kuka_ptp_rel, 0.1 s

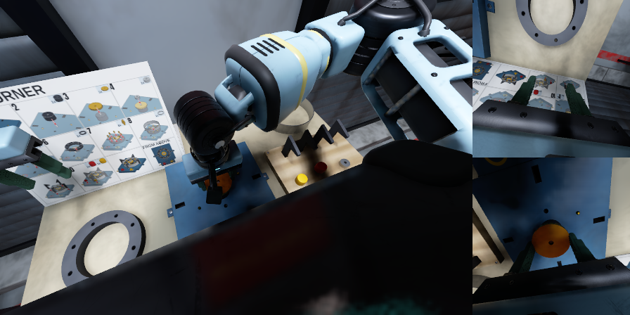R joints 128 21 -102 124 -87 78 -79, 358 -44 71, 0 0 -100, 1 100 0, 66. L joints 127 60 -91 111 96 -94 51, 475 304 134, 0 1 -100, 0 100 1, 60. Torso joints 385. Base. Head -22 58. Camera 186 -26 448, 49 -20 -85, -37 -93 0

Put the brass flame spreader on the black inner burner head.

R: PTP_REL {A1 -0.28, A2 -0.03, A3 -0.23, A4 -0.04, A5 -0.40, A6 -0.14, A7 0.03}
R: GRIP(57.6)
